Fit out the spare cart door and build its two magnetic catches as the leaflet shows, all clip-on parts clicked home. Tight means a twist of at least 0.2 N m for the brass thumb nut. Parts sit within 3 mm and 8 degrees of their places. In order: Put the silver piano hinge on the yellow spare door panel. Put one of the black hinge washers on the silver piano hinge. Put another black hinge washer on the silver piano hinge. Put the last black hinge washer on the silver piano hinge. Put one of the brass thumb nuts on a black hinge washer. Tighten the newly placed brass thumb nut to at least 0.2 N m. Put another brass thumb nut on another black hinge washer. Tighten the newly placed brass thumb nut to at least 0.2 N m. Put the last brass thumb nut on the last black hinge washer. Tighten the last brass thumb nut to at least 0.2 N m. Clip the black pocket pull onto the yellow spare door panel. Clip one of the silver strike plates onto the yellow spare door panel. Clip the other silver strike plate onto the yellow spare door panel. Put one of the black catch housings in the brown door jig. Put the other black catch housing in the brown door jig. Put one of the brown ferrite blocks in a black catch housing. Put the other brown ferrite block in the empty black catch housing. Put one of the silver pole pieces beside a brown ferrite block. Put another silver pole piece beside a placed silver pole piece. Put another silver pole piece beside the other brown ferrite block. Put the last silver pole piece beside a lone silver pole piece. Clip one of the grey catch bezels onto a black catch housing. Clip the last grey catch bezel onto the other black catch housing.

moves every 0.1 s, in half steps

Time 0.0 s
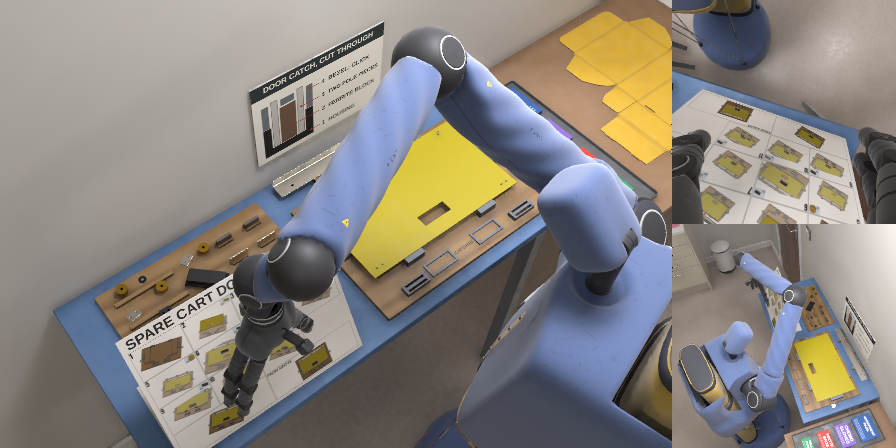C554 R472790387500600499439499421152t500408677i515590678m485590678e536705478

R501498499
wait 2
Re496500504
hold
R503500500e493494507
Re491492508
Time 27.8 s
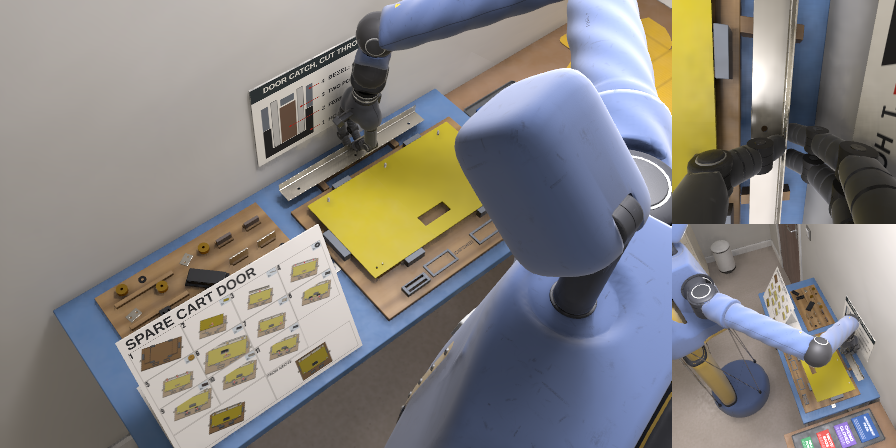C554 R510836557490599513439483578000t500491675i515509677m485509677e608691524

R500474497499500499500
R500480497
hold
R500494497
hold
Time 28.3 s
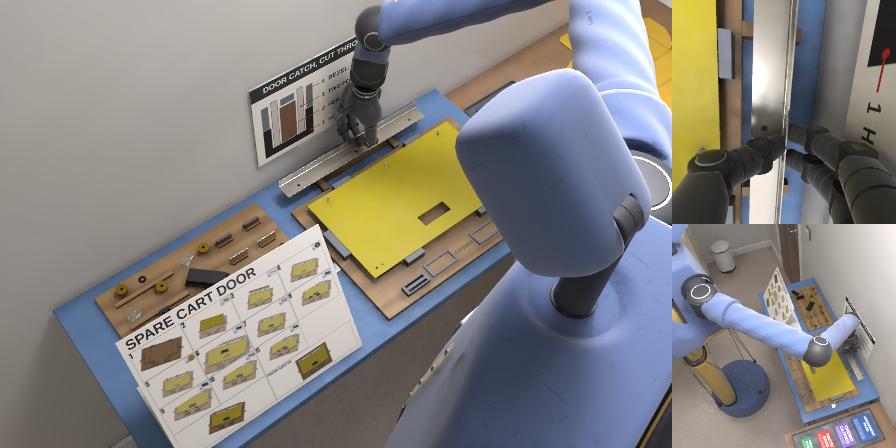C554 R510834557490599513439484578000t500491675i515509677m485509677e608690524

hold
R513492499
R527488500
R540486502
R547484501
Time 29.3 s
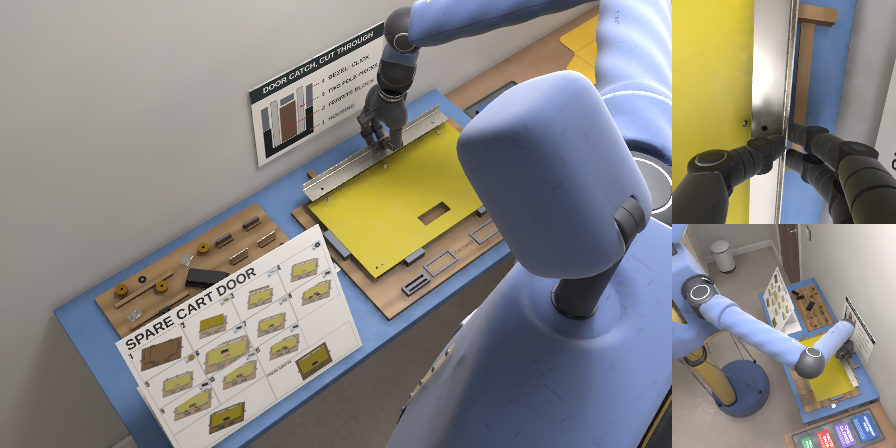C554 R524831551490599513439484577000t500491675i515509677m485509677e623688521

R502496493497500500500
hold
hold
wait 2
R502494496
R503494497
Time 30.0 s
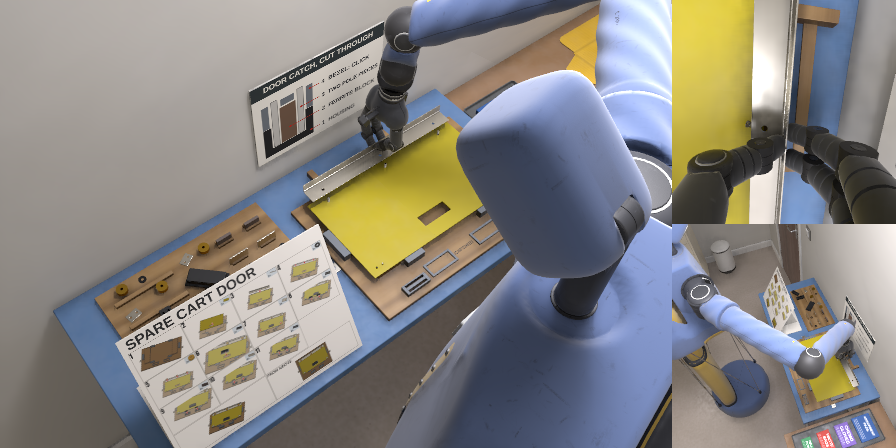C554 R524831551490599512439485578000t500491675i515509677m485509677e623689521

hold
R500494497
hold
Ri500478488m500478489
R503496492
R511496482
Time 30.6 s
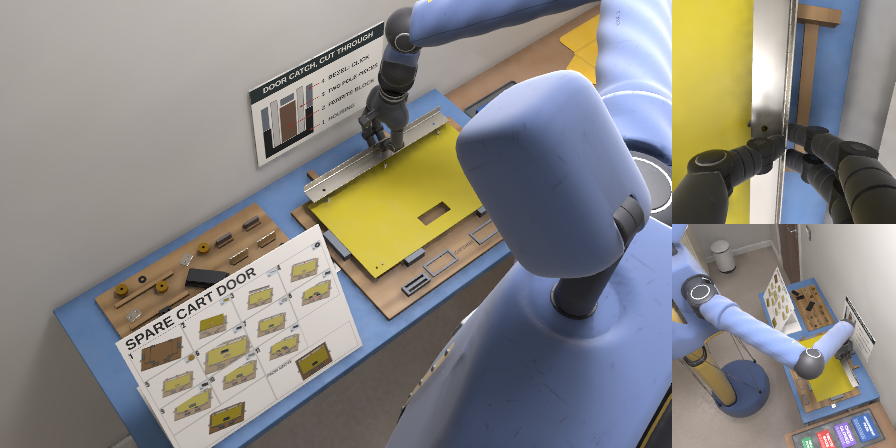C554 R525832551490599512439485578000t500491675i515509677m485509677e624689521

R515498478
R514502477
R509506484
R503506492
R500506497
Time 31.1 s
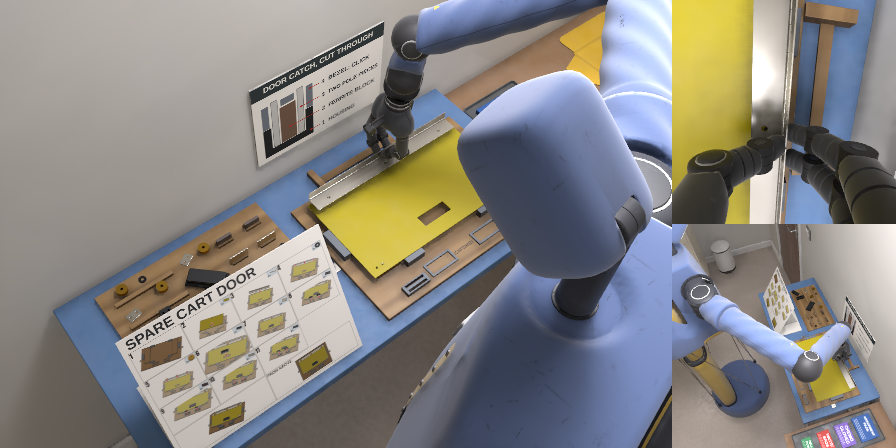C554 R527834547490599512439485578000t500491675i515509677m485509677e626690520

R500506497
R502506496
R502508496
R500506497
hold
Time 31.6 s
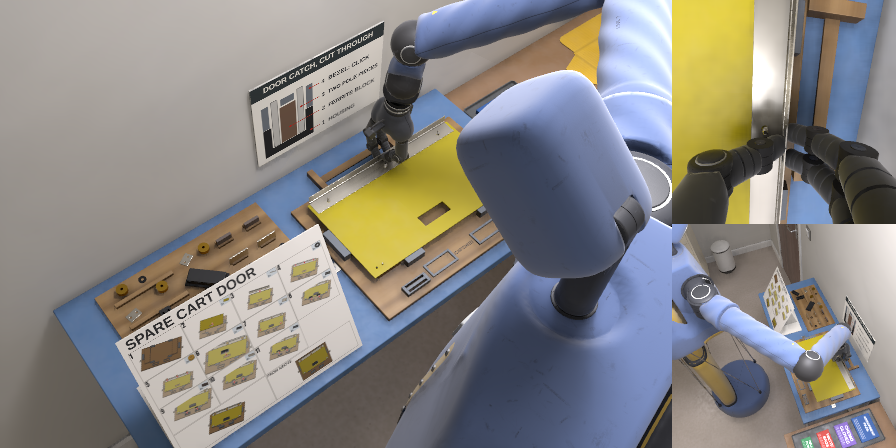C554 R527837547490599512439485578000t500491675i515509677m485509677e625691520

hold
hold
R500496497503500500500t500513494i500488495m500489496
Rt500499500i500499500m500499500
R502496496500500500500t500499500i500501500m500501500
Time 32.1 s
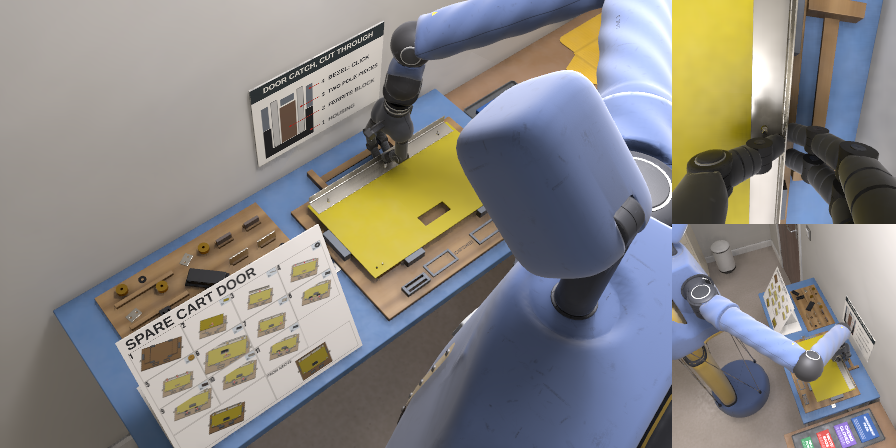C554 R527837547490599513439484578000t500490676i515510678m485510678e625691520

R500496497t500498500i500503500m500503500
Rt500498499
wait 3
Rt500499501i500501500m500502500
R502496496t500498501
R502488496t500497501i500502500
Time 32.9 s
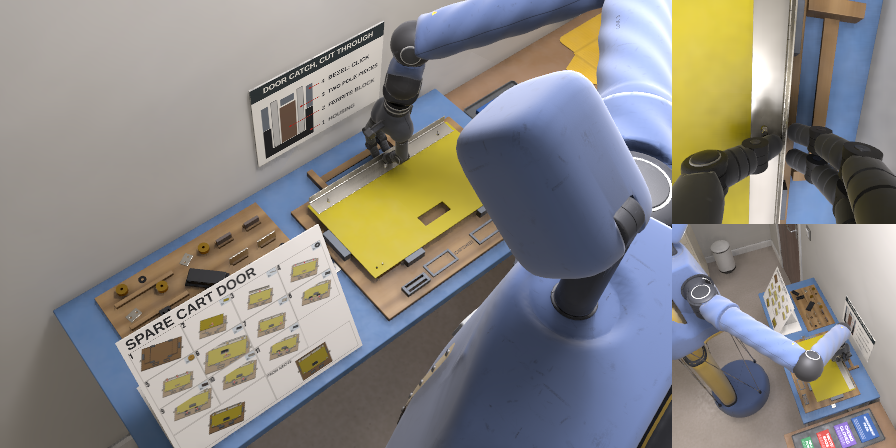C554 R527837547490599512439484578004t500486676i515513678m485513678e625691520

R503476495t500498501
R506462489496500496500e503486500
R514448479489500491500e491480502
R515450475484502488500
R514462477484502488500
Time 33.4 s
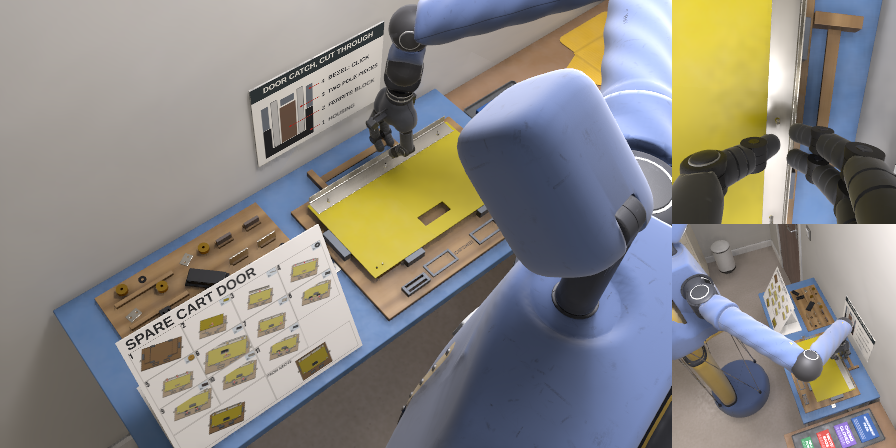C554 R530827544495600506439493579007t500484676i515514678m485514678e627687520

R509476484488502489500
hold
hold
hold
hold
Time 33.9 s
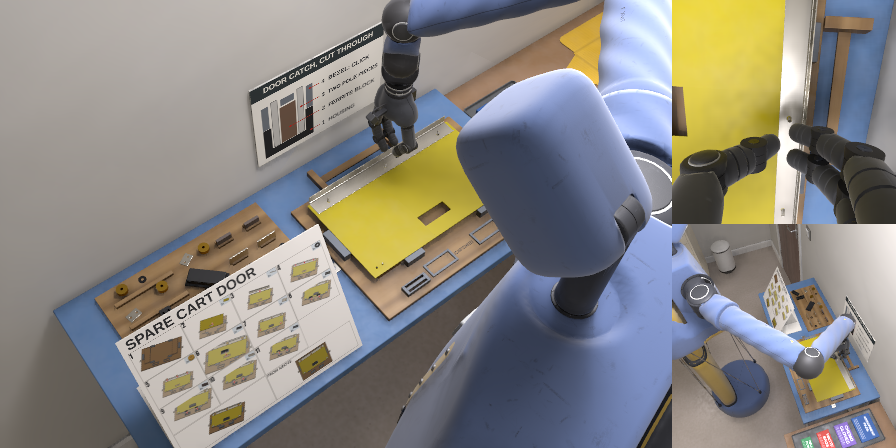C554 R531825542500600500439500579007t500484676i515514678m485514678e625686521

Rt500496502i500504502m500504502
Rt500478507i500522506m500522506
Rt500455507i500549506m500546506
Rt500436500i500557502m500558502
Rt500445494i500555495m500551496
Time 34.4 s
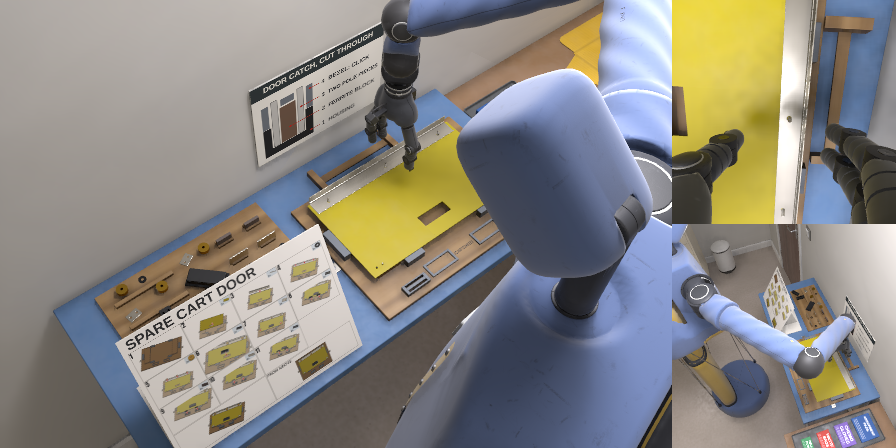C554 R531825542500600500439500579111t500431683i515565685m485564685e624686521

Ri500534493m500536493
Rt500485495
hold
hold
R497498494500492500500t500508499i500493499m500493499
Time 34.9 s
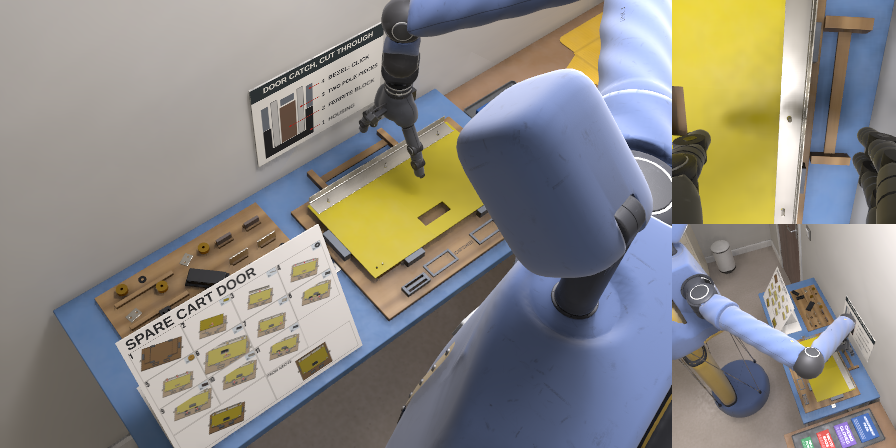C554 R531825542500600500439500579152t500408677i515590678m485590679e624686521

R491498490500480500500t500512500i500488500m500489500
R485498484500470500500t500511500i500489500m500490500
R481500482500460500500t500510500i500489500m500490500
R478502479500452500500t500507500i500489500m500490500e473496508
R474502477500448500500t500506499i500489499m500490499
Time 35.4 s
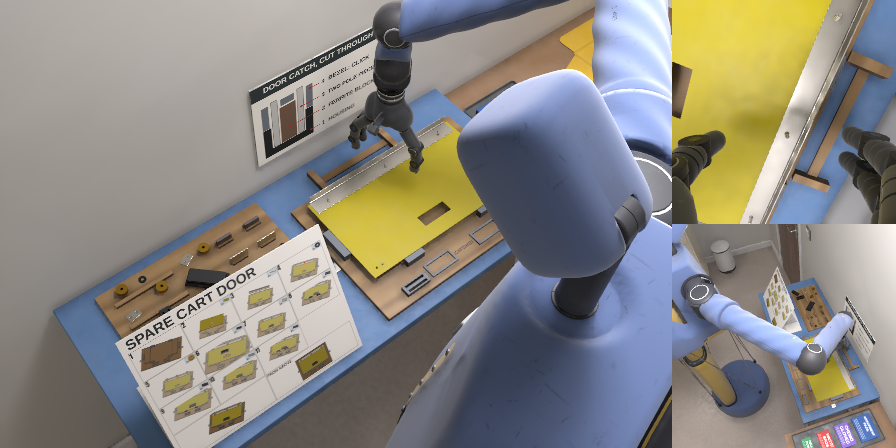C554 R526826538500600500414500552123t500425677i515571678m485572679e620685522

R473500476500446500500t500506499i500489499m500490499
R474500475500444500500t500506500i500488500m500490500
R474502475500444500500t500507500i500487500m500488500
R473502476500446500500t500508500i500487500m500488500
R473502476500446500500t500509500i500488499m500488500
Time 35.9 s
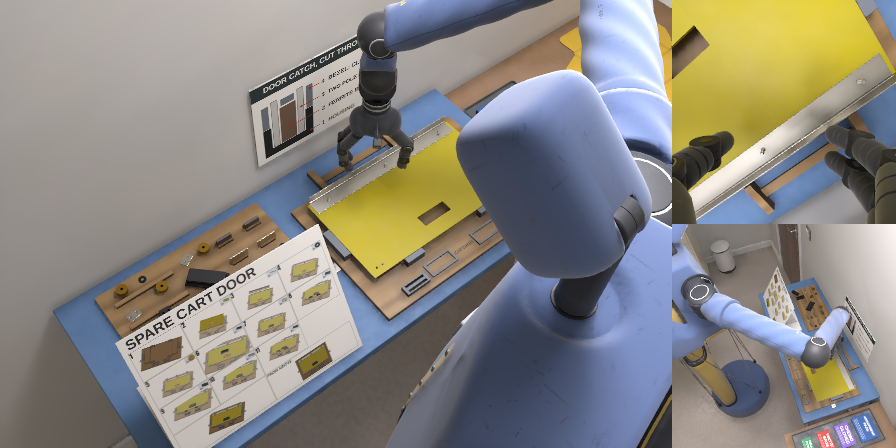C554 R519827532500600501400500501096t500435677i515552678m485555678e613685524

R474502475500444500500t500509500i500488493m500488497
R476502476499444501500t500509500i500488488m500488492e479512503
R473500476499444501500t500509500i500487484m500488487
R474502475500444500500t500509500i500489489m500488485
R473500476500446500500t500512494i500489494m500489490
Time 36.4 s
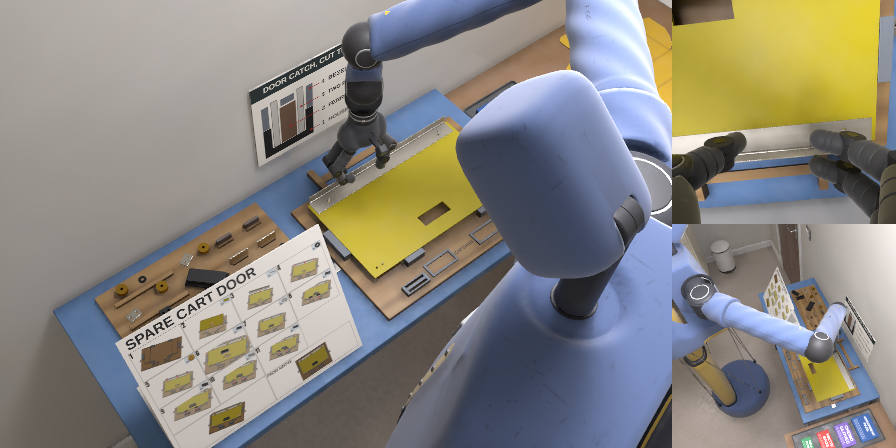C554 R512828526500600500412500453065t500448677i515534662m485537665e605686525

R473502476500446500500t500512489i500490498m500489495e469496504
R473502476500444500500t500512485m500490498e461492505
R474500477500444500500t500512487i500495499m500494499
R474500477500446500500t500510492i500495500m500494499
R476502476500446500500t500507497m500495500
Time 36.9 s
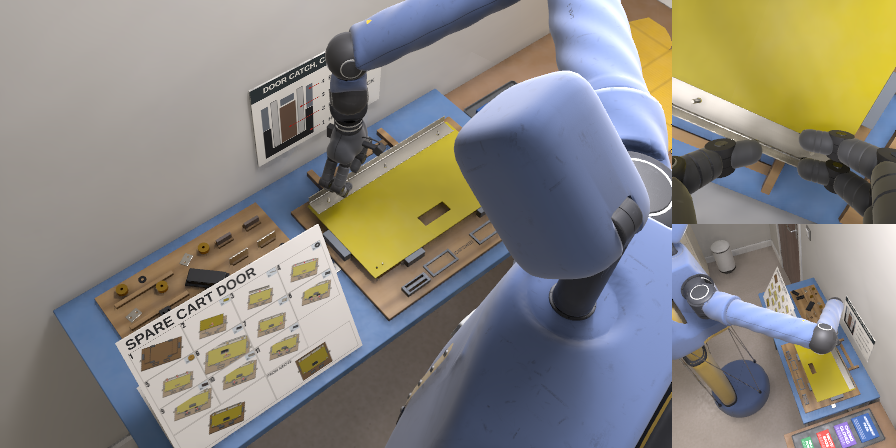C554 R504830520500600500453500412032t500469659i515522660m485524660e596684526

R474502475500444500500t500505499
R473502476500444500500t500505500
R473502476500446500500t500507500
R473502476499446501500
R473502476499444501500t500501500i500499500m500499500
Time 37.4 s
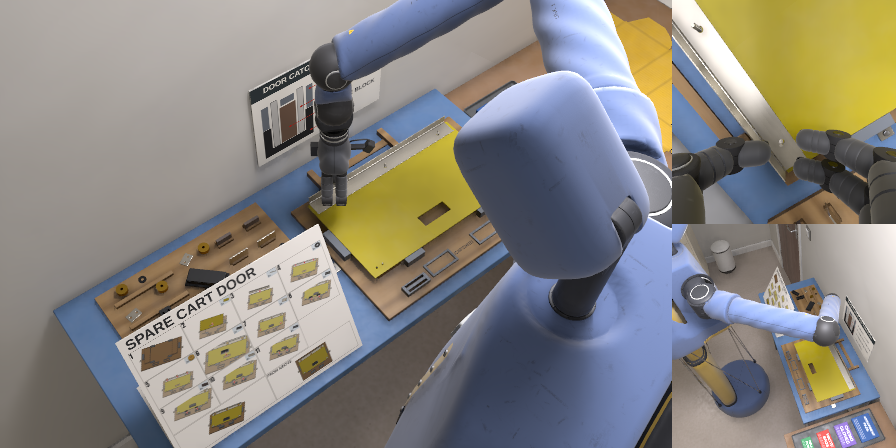C554 R496831514500600500505500400021t500477659i515521660m485520660e587684526

R476502476500444500500t500502499i500497499m500497499
R476500476500444500500t500501500i500499500m500499500
R473500476500444500500i500501500m500501500
R473502476500446500500
R473502476500446500500
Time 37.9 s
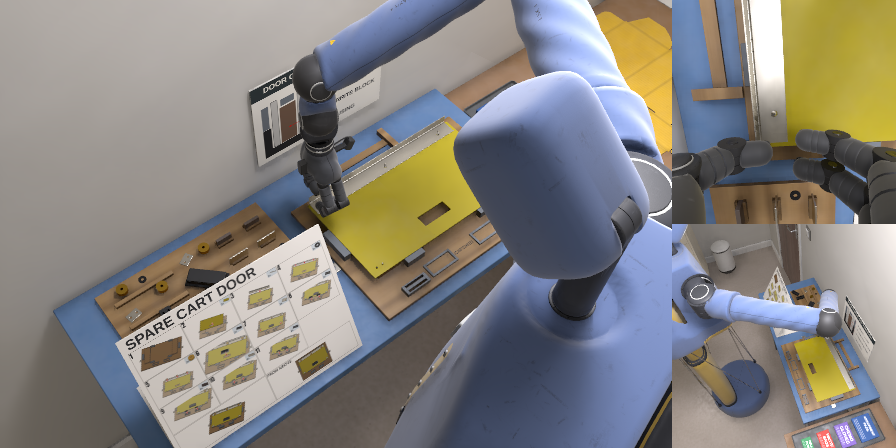C554 R490832508500600500552500414020t500477658i515520660m485520660e577684526

R473502476500444500500
R473502476500444500500
R474502477500444500500
R476500476500444500500
R474500475499446501500
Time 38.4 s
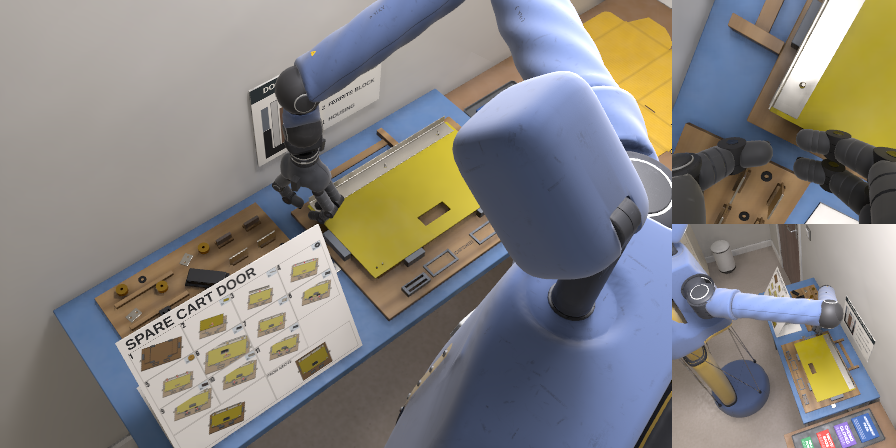C554 R481834502500600500591500458021t500478658i515521660m485520660e566683525

R473502476499446501500
R473502476500444500500
R473502476500444500500
R473502476500446500500
R476502476500444500500
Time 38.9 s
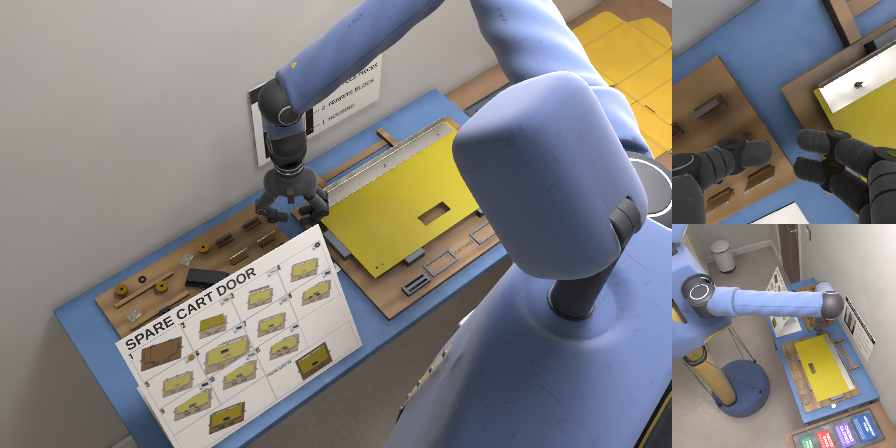C554 R474835496500600500599500511021t500478658i515521660m485520660e555681523

R476502476500444500500
R476502476500446500500
R478504479500448500500
R481510482499454501500
R484516485499464501500
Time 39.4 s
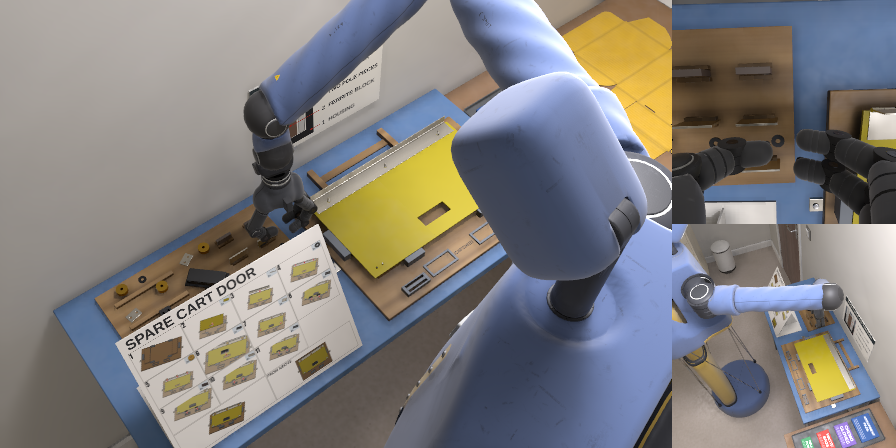C554 R468838491500600500583500556021t500478658i515521660m485520660e545680520

R491524490500480500500
R495526491
R497516494
Re562586515
hold
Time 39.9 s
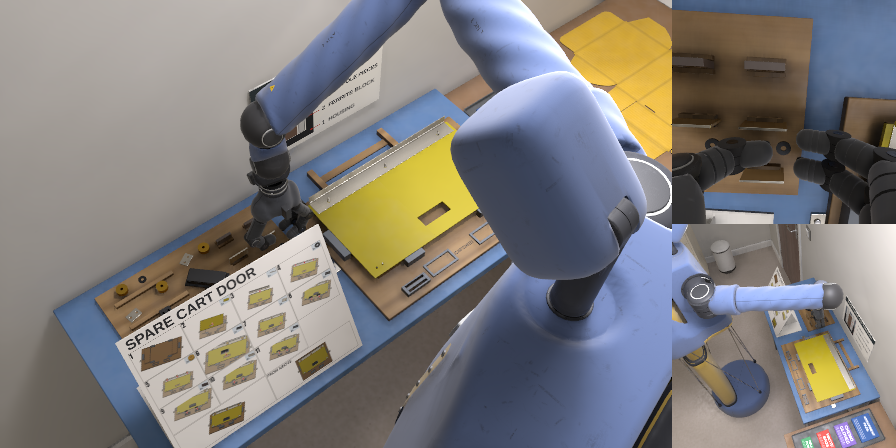C554 R466843490501600500579500561021t500478658i515521660m485520660e541683519

hold
R502506496e504520502
R503518495
R503518495e514536504
R502512496e514536504
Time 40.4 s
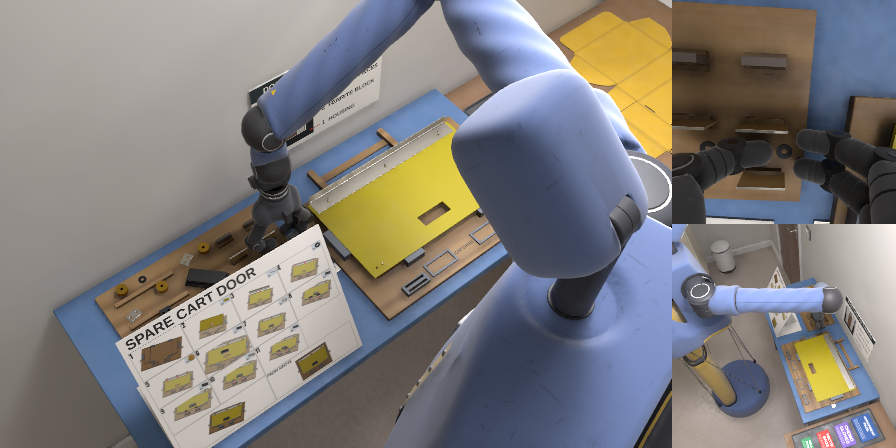C554 R467846489500600500579500561021t500478658i515521660m485520660e543688519

R502512496501500501500e510532502
R500512497e510530502
Re510518502
hold
hold
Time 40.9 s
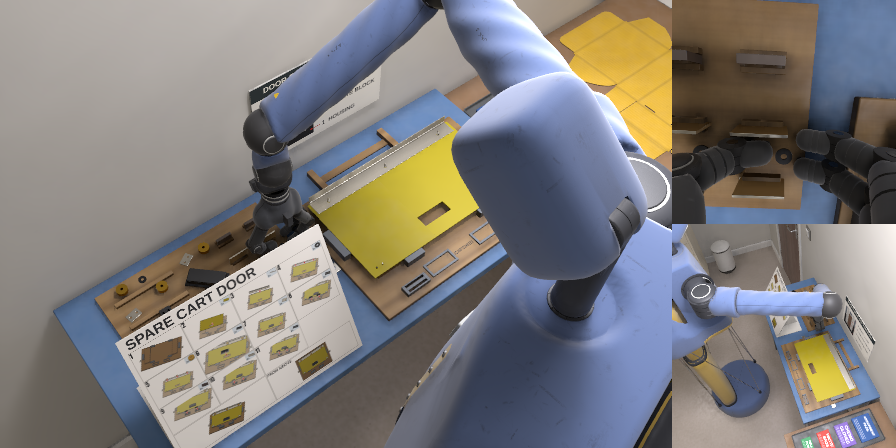C554 R467848489500600500579500561021t500478658i515521660m485520660e545693520

hold
R502494496e503510500
R502492496e513518502
R502494496e513520502
Re513518502
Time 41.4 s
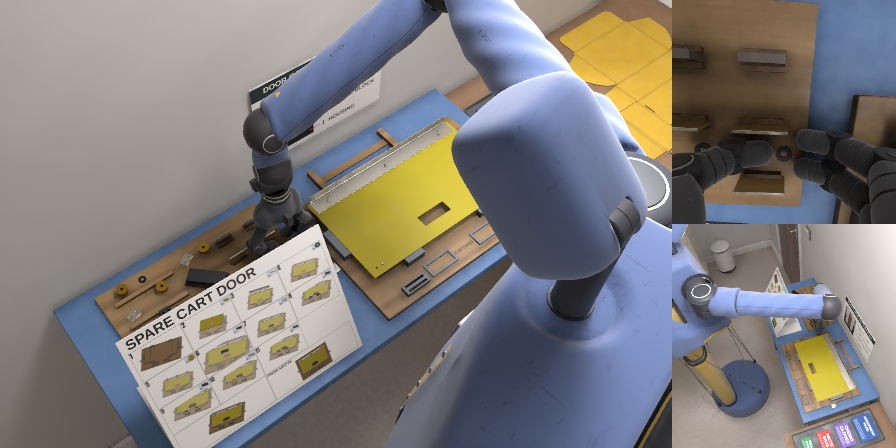C554 R467848489500600500579500561020t500478658i515521660m485520660e547695520

R502500496
R500500497
R500500497
R500498497
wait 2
Rt500504500i500496500m500496500
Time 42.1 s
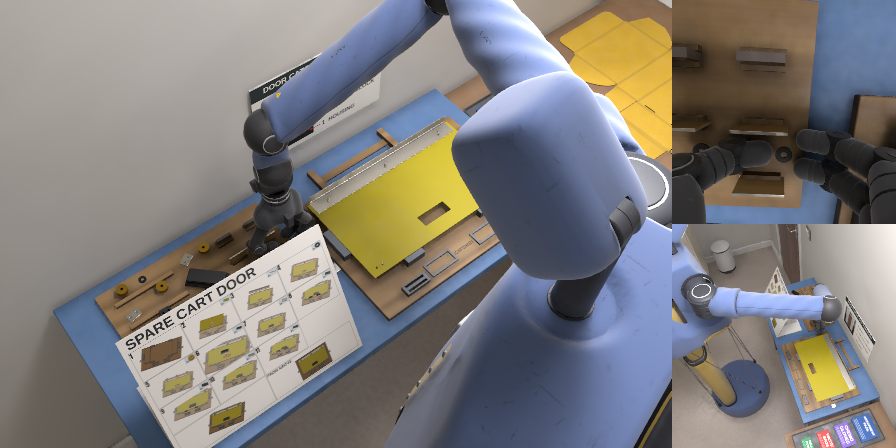C554 R467848489500600500579500561020t500478658i515521660m485520660e548697521

Rt500505500i500495500m500495500
Ri500495500m500495500
Rt500504500i500495500m500495500
Rt500503500i500495500m500495500
Rt500503500i500495500m500495500
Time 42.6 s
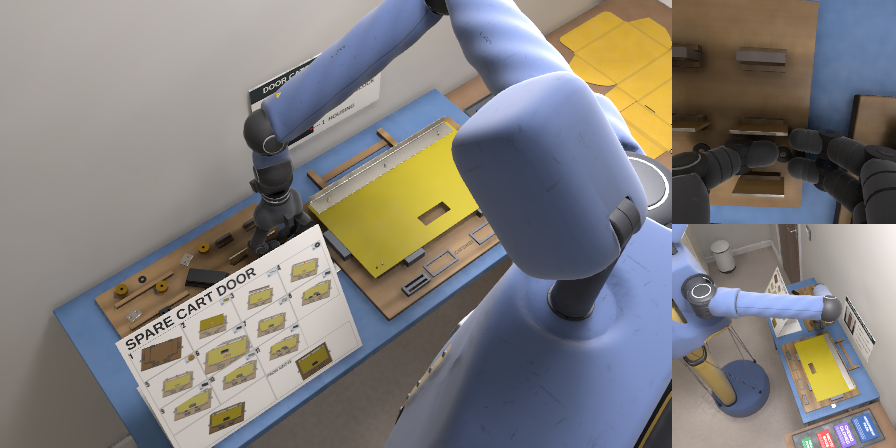C554 R467848489500600500579500561008t500483659i515513660m485515661e548697521

Rt500498500i500495500m500500499
Ri500495500m500500499
Rt500501499i500500499m500498499
Rt500504498i500500499m500497499
Rt500505498i500500499m500496499
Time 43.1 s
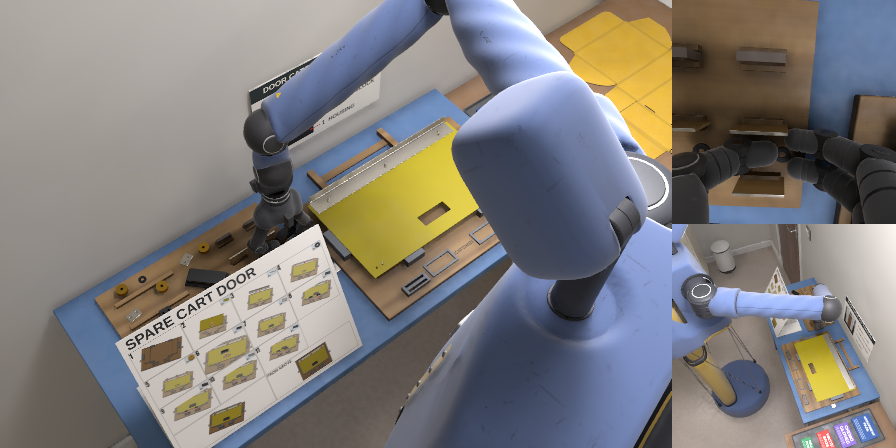C554 R467848489500600500579500561007t500482659i515510659m485514660e548697521

hold
R500496497
R500488497
R500478497
R500470497
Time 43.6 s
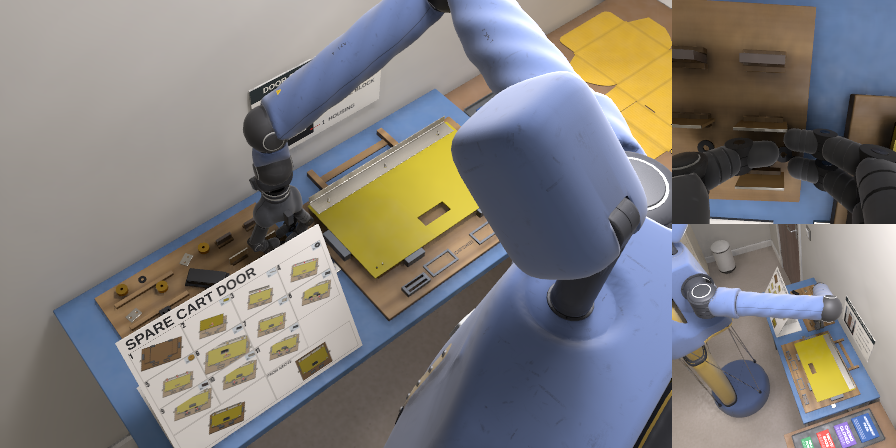C554 R467846489500600500580500561006t500483659i515509659m485515661e549695521

R500468497
R500476497
hold
hold
Rt500503499m500494497
hold
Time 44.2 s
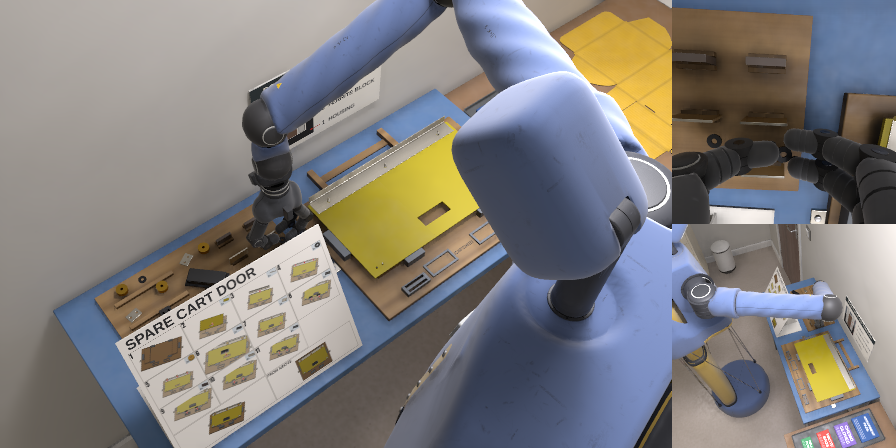C554 R467842489500600500579500561006t500483659i515509659m485515661e550693521

hold
R501480499
R505462503500502500500
R516454512500514500500
R530456521500528500500
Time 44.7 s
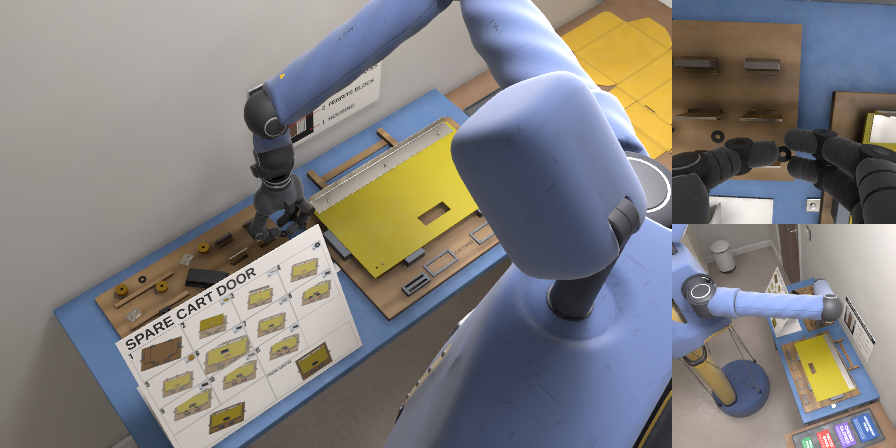C554 R468837490500600500581500559006t500483659i515509659m485514661e554690522

R544470533500542500500
R552486542500554500500
R558494550501560499500
R561498550501560499500e572506508
R558498550500560500500e566504505
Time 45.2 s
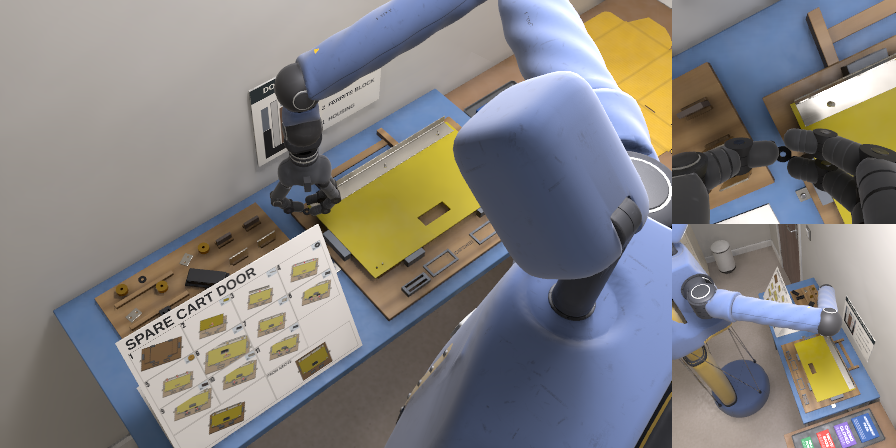C554 R483832503500600500599500510006t500483659i515509659m485514661e573690526

R557496548500560500500
R560496548501560499500
R561498550501558499500
R561498550501558499500
R560496548500560500500
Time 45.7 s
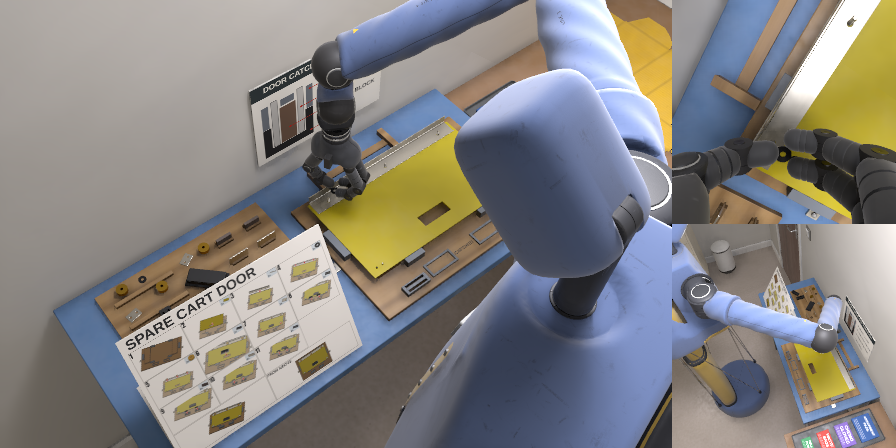C554 R500832518500600500589500454006t500483659i515509659m485514661e593691526

R560496548500560500500e563504495
R561498550501558499500e561500493
R558496550501558499500e560504492
R560496548501560499500e554502492
R558496550503560500500e553506490
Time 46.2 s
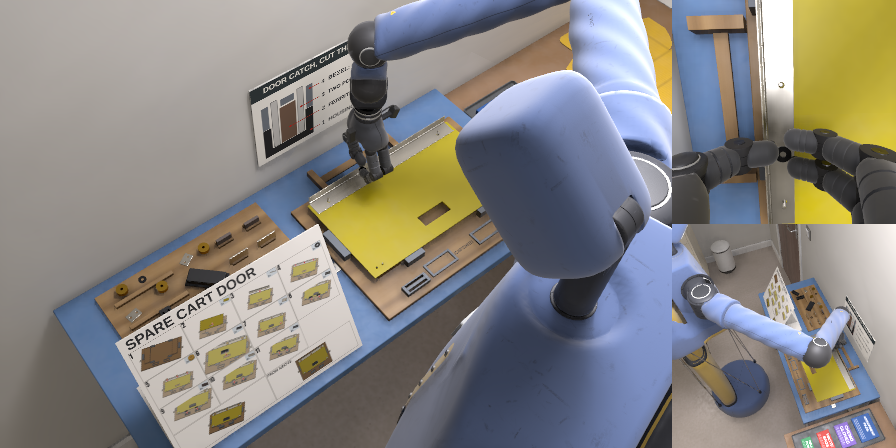C554 R515832531500600499554499416006t500483659i515509659m485514661e610692524

R560496551503560500500e550502490
R560498548501560499500
R560496548500560500500
R558496550500558500500
R561498550501558499500
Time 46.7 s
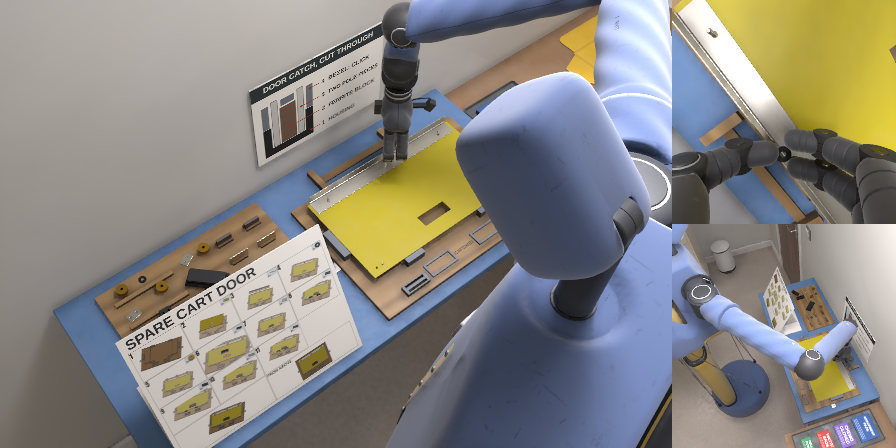C554 R532832546500600499498499400006t500483659i515509659m485514661e624692520

R560496548501560499500
R560496548503560500500
R561496550503558500500e529498490
R560496548501558499500
R553496544501554499500
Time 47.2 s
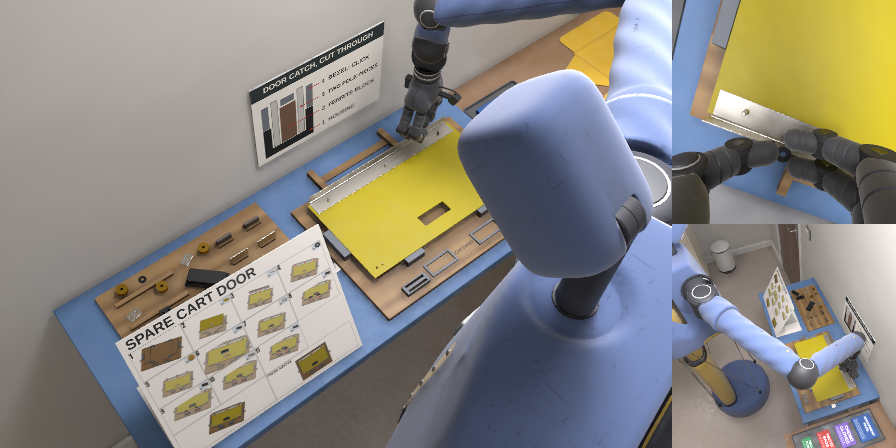C554 R550832562500600500439500420006t500483659i515509659m485514661e634692517

R545500538500546500500
R530506524501530501500
R516510512503516500500
R507506502501506499500
hold
